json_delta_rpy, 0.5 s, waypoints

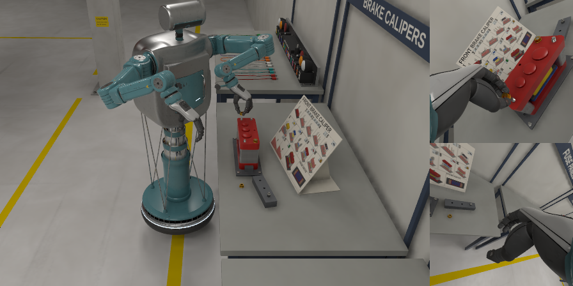R 578 -392 318, 0 0 -100, 98 17 0, 59, tips 15 10 125, 24 84 125, 6 84 125. L 435 71 194, 0 0 -100, -89 -46 0, 10, tips 15 -33 124, 25 -56 125, 6 -58 125. Base. Camera 1530 -1235 1074, -59 61 -53, 71 70 1

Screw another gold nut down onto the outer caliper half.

{"right": {"position": {"x": 0.1, "y": -0.3, "z": 0.0}, "grip": 0.61, "thumb": {"thumb_x": 0.0, "thumb_y": 0.6, "thumb_z": 0.2}, "index": {"index_x": 0.0, "index_y": -0.2, "index_z": 0.0}, "middle": {"middle_x": 0.5, "middle_y": 0.0, "middle_z": 0.0}}, "left": {"position": {"x": 0.8, "y": -1.4, "z": -18.1}, "rotation": {"roll": -0.1, "pitch": -0.8, "yaw": 0.0}, "grip": 0.00, "thumb": {"thumb_x": 1.3, "thumb_y": -9.0, "thumb_z": -2.7}, "index": {"index_x": -1.4, "index_y": 5.2, "index_z": -1.9}, "middle": {"middle_x": -0.1, "middle_y": 3.8, "middle_z": -1.7}}, "base": {"forward": 0.0, "left": -0.2, "turn_left": 0.0}}
